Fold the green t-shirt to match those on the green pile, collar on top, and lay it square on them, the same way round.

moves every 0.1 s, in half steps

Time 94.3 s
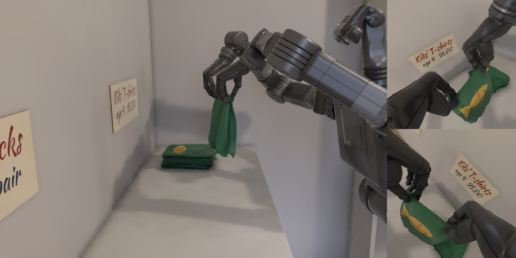C512 R521535586506600494407503464000t517536624i522552626m502549626r487547621l472549609e592535629 L529534555495597525598509483002t517467625i521448626m506451626r488453621l473451609e559499459

hold
hold
hold
hold
B503500496
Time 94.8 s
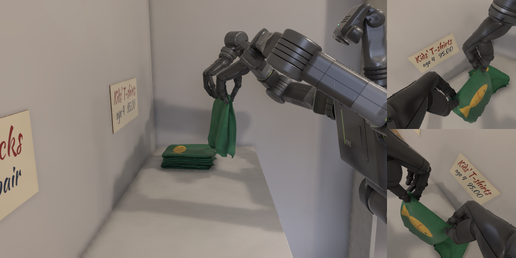C512 R521535586505600494407503464000t517536624i522552626m502549626r487547621l472549609e592535629 L529534555495597525598509483002t517467625i521448626m506451626r488453621l473451609e559499459

B510499484
B521497466
B531495449
B538494438
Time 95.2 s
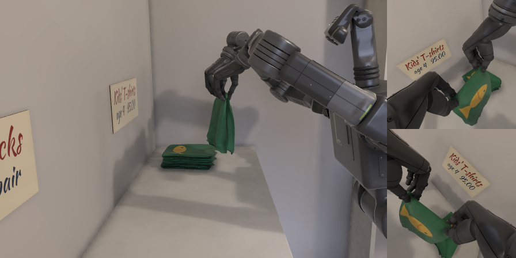C512 R523534600505600494403503474000t517536624i522552626m502549626r487547621l472549609e596535634 L527534569498597526596510473002t517467625i521448626m506451626r488453621l473451609e549499467

B542493432
B541493433
B537493439
B530495450
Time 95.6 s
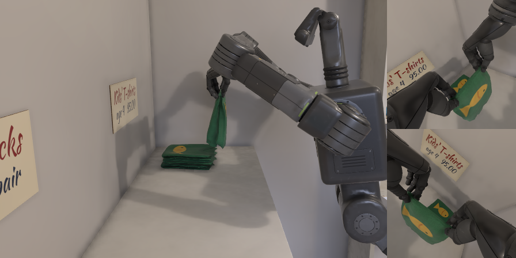C512 R526535624504600493400503493000t516536624i522552626m502549626r487547621l472549609e605535643 L524534593503597526589509455002t517467625i521448626m506451626r488453621l473451609e527499489

B521497465
B510499483
hold
hold
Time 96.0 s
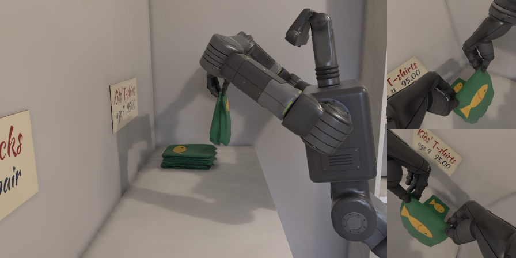C512 R528534629503600493400503497000t516536624i522552626m502549626r487547621l472549609e609535646 L526534598504597526587510451002t517467625i521448626m506451626r488453621l473451609e521498497

hold
hold
hold
hold
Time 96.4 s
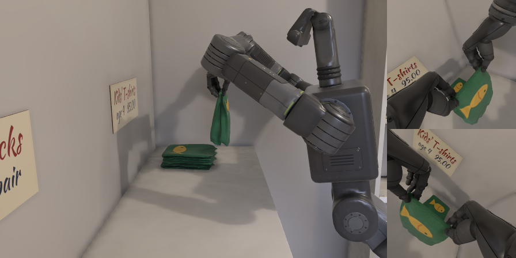C512 R528535629503600493400503497000t516536624i522552626m502549626r487547621l472549609e609535646 L525534598504597526587509451002t517467625i521448626m506451626r488453621l473451609e521499497

hold
hold
hold
R501498497 L501498497
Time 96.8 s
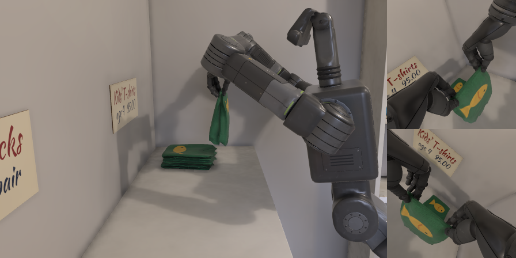C512 R528535629503600493400503497000t516536624i522552626m502549626r487547621l472549609e609535646 L526534598504597526587509451002t517467625i521448626m506451626r488453621l473451609e521499497

hold
hold
L501498497
hold
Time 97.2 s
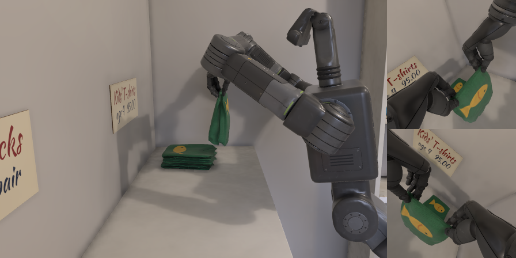C512 R528535629503600493400503497000t516536624i522552626m502549626r487547621l472549609e609535646 L525534598504597526587509451002t517467625i521448626m506451626r488453621l473451609e521499497

hold
hold
hold
hold
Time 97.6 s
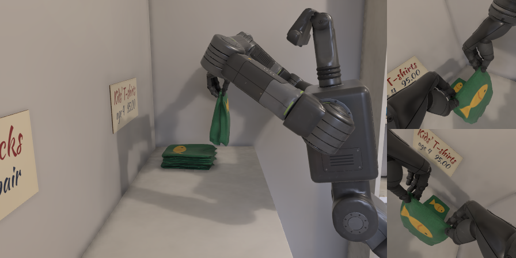C512 R528535629503600493400503497000t516536624i522552626m502549626r487547621l472549609e609535646 L525534598504597526587509451002t517467625i521448626m506451626r488453621l473451609e521499497

hold
R503502497 L503504497
R504510498 L504510498
R506518498 L504520498
